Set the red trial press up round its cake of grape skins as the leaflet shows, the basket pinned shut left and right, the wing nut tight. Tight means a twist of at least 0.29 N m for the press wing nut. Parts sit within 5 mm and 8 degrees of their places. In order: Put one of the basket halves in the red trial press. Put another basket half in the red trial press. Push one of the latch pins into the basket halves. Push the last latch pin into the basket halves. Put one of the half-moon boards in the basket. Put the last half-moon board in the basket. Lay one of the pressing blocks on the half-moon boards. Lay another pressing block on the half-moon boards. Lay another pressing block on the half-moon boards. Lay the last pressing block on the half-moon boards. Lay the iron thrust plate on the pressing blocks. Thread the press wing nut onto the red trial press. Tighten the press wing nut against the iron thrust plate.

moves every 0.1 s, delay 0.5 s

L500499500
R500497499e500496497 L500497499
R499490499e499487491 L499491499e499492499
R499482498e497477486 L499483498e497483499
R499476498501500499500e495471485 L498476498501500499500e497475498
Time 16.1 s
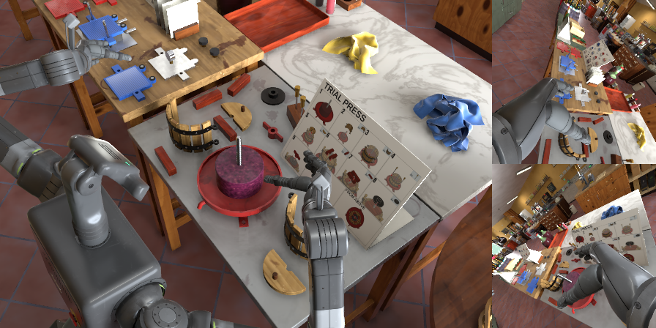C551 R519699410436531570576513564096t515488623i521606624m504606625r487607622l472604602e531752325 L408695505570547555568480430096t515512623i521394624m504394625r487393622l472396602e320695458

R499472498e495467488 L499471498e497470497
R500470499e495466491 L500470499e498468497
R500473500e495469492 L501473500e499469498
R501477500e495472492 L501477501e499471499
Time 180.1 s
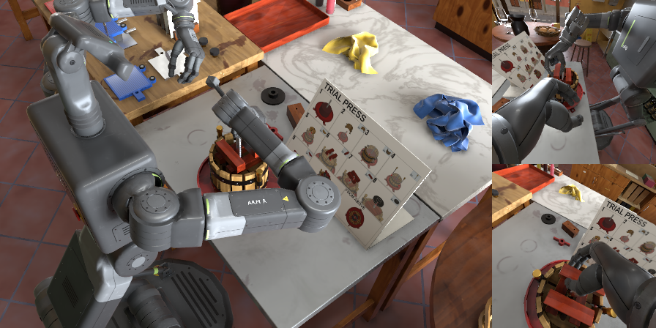C551 R492744478474595516579511561023t515527625i524565625m506565626r490543556l478542551e530706391 L446723514457575449423500564027t515475625i524432626m506432626r490460566l478461559e373691545

R500510498
R500508499
R500506499
R499505499
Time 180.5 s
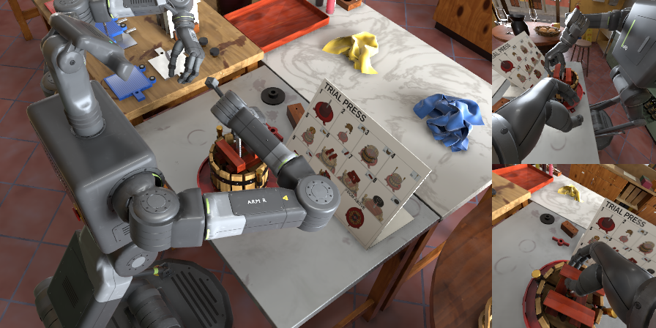C551 R492745478476596516579510560023t515527625i524565625m506565626r490543556l478542551e530707391 L446723514457575449423500564027t515475625i524432626m506432626r490460566l478461559e373691545

R499504499
hold
hold
R500499498
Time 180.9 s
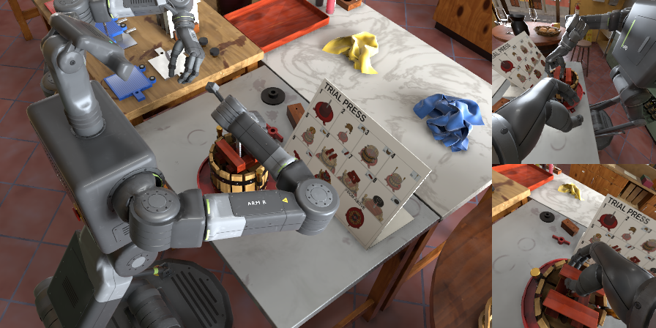C551 R492749478476596516579510560023t515527625i524565625m506565626r490543556l478542551e530709391 L446723514457575449423500564027t515475625i524432626m506432626r490460566l478461559e373691545

hold
hold
Ri499495499m499490495
hold
R500499498
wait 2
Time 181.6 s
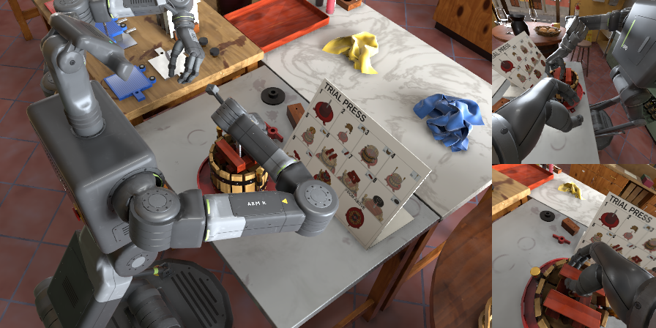C551 R492750478476596516579510560023t515527625i524565625m506565626r490543556l478542551e530710390 L446723514457575449423500564027t515475625i524432626m506432626r490460566l478461559e373691545

Rt500507498i500497499m500495498 L507501505502493498500t500504500i500495500m500495500
Rt499500500i500499500m500500501 L515504512505486497500t500510500i500490500m500490500
Rt500499500i500501500m500501500 L521509519506481496500i500490500
Rt500499500i500502500m500502500 L523513520507481496500
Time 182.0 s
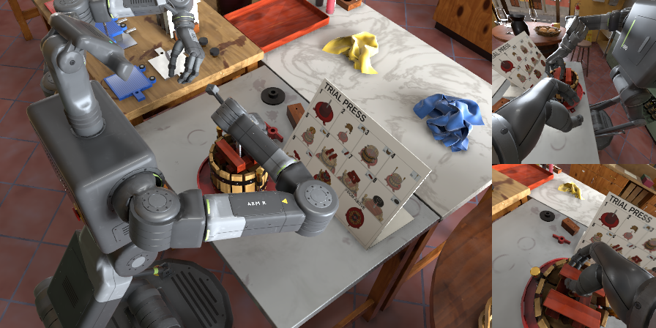C551 R492750478476596516579510560023t515526625i523565625m506564625r490543556l478542551e530710390 L446723514457575449423500564027t515475625i524432626m506432626r490460566l478461559e373691545

L526516522507481496500
R500497498 L527517522507481497500
R500486498 L528518523508481497500e504500501
R501474497 L529520524508480498500e505499501
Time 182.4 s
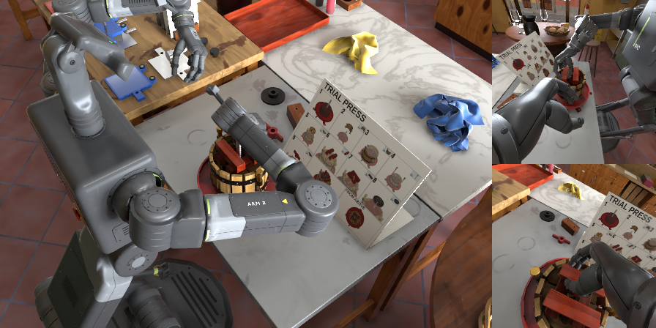C551 R492750478476596516579510560026t515525625i523566625m506565626r490543556l478542551e530710390 L450724517465577447416500555041t514481625i524425626m506425626r490460566l478461559e372692545

R503463491502499501500 L530520523508481498500
R506459482504498502500t500501500r500499502l500499501 L530521523508481499500
R510459470506497503500m500501500r500498506l501498505 L531521524508481499500
R514462461507496503500r500499504l500499504 L532521524508480500500
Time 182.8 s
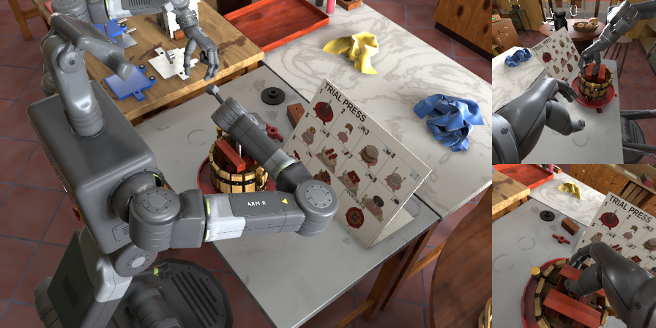C551 R492750478476596516579510560028t515524625i523567625m506567625r490543556l478542551e530710390 L461731526482583447405500532047t514484625i524421626m506422626r490460566l478461559e372693545

R517469455507496504500t500501500r500497504l501499506 L532522524508480500500
R518475452508496504500r500498504 L532522524509481501500e522498502
R519481450508496505500l501499504e488495419 L532523525509481501500e524496502
R520485448508495505500l500500502 L532522524508481501500e530497501
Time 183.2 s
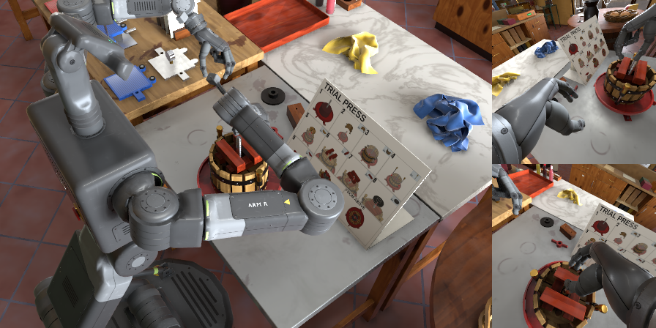C551 R494736474474595519578509562027t515525625i523567625m506567625r490542557l478541551e531704387 L473740536497588453400499506047t514485625i524421626m506422626r490460566l478461559e375693545

R521487447508495505500r500501501 L532522524508480502500e531495499
R520492446507496505500r500501501 L531523524508480503500
R521494446507496505500r500501501 L532522524508480503500
R521499447508496506500r500500501 L531523523507481503500
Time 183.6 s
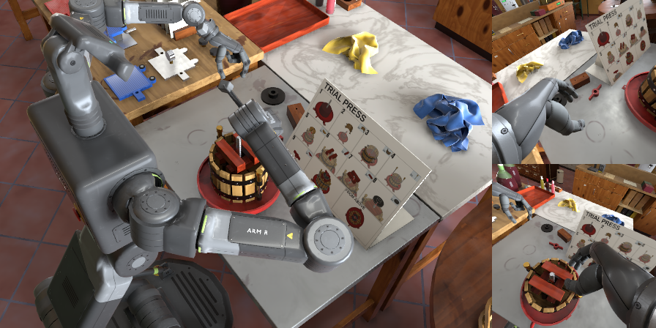C551 R500724457468591527575506566027t515526625i523567625m506568625r490539563l479539558e532701363 L486749547506593463402499481047t514485625i524421626m506422626r490460566l478461559e382694546

R521502449508496506500r500500501 L530523523507481504500
R519504451508496506500 L529524523507480504500
R517506456507496505500 L529525522507480505500e550506483
R515508464507496504500 L527526521506481505500
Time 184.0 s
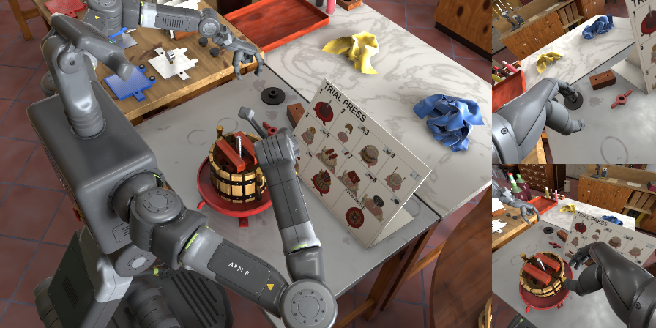C551 R508720437461585534570504571027t515526625i523567625m506568625r490540565l479539560e521699331 L499758557512596475410499456047t514485625i524421626m506422626r490460566l478461559e394692546

R509506479505497503500 L523527516506483505500
L516528512505486504500
L509518507503491503500
hold
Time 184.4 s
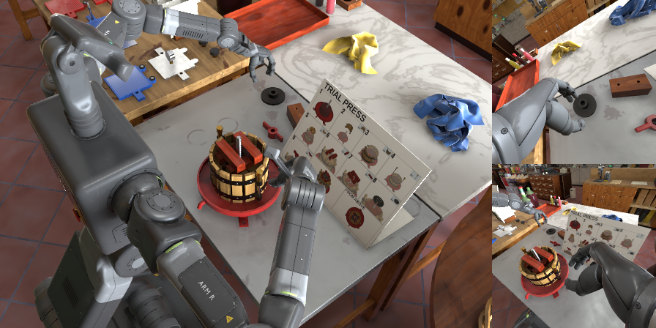C551 R515721418452578541566501575027t515526625i523567625m506568625r490540566l479539560e500691307 L510767566512598486424500435047t514485625i524421626m506422626r490460566l478461559e411694543

hold
hold
hold
hold
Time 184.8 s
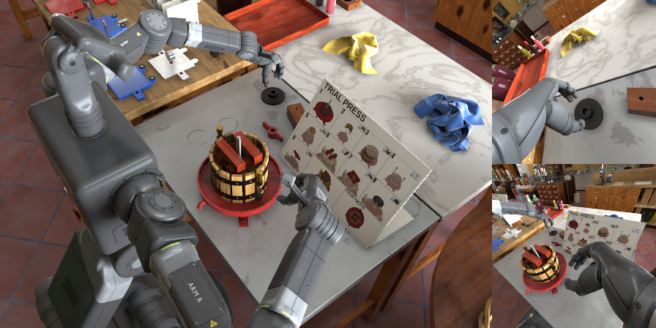C551 R519723410449574544564499577027t515526625i523567625m506568625r490540566l479539560e491686302 L519778572508600494439500421047t514485625i524421626m506422626r490460566l478461559e428700535

R499499500
hold
R498499501 L499500501
R497499502 L498500502
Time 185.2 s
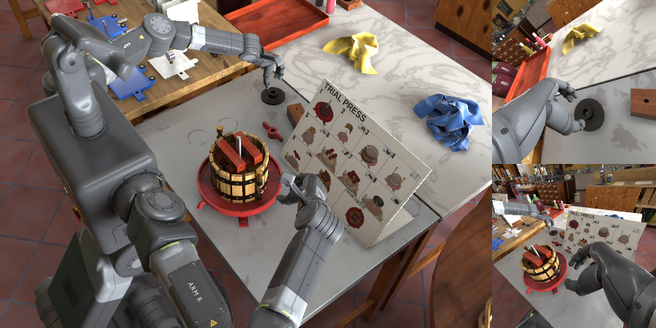C551 R518723411448574543564499577027t515526625i523567625m506568625r490540566l479539560e491686302 L519778572507600495441500419047t514485625i524421626m506422626r490460566l478461559e431702533

hold
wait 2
L500509500500502499500
L500519499500503499500
L500525499500504500500
